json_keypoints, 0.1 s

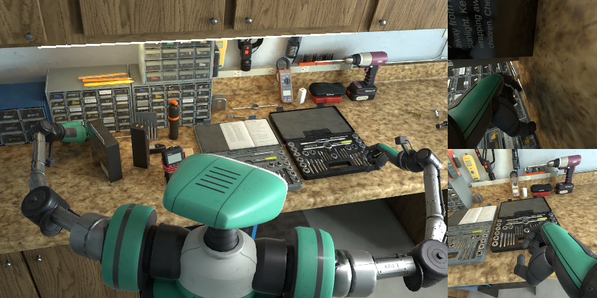R 553 -419 143, -1 67 -74, 100 1 0, 5, tips 17 32 107, 18 62 108, 6 43 74, -10 40 66, -21 39 59. L 626 579 19, 62 30 -72, -39 92 5, 47, tips 15 -5 123, 15 -90 124, 6 -44 74, -10 -40 66, -21 -39 59. Base. Camera -515 -9 1070, 75 3 -66, 11 -99 8
{"right": {"points": [553.9, -499.5, 232.5, 540.5, -419.3, 143.4, 565.8, -419.1, 143.3], "thumb": [17.4, 32.4, 106.7], "index": [18.1, 61.9, 107.9], "middle": [6.3, 43.5, 74.2], "ring": [-10.3, 40.1, 65.7], "little": [-21.1, 39.1, 59.4]}, "left": {"points": [551.5, 542.8, 105.2, 613.2, 610.3, 20.4, 639.4, 548.4, 17.0], "thumb": [15.4, -4.5, 123.3], "index": [15.1, -90.2, 123.6], "middle": [6.3, -43.6, 74.0], "ring": [-9.9, -40.3, 66.0], "little": [-21.1, -39.1, 59.3]}, "base": [0.0, 0.0, 0.000]}

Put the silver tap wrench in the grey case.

{"right": {"points": [554.1, -499.4, 232.5, 540.5, -419.2, 143.3, 566.1, -419.0, 143.3], "thumb": [17.3, 31.7, 106.2], "index": [18.0, 61.8, 107.8], "middle": [6.3, 43.6, 74.4], "ring": [-10.4, 40.5, 65.8], "little": [-20.8, 39.1, 59.4]}, "left": {"points": [547.0, 554.2, 103.9, 608.6, 621.4, 19.2, 634.4, 560.7, 15.6], "thumb": [15.4, -4.3, 122.9], "index": [16.1, -87.1, 124.6], "middle": [6.3, -43.5, 73.5], "ring": [-10.0, -40.2, 66.2], "little": [-21.1, -39.1, 58.7]}}
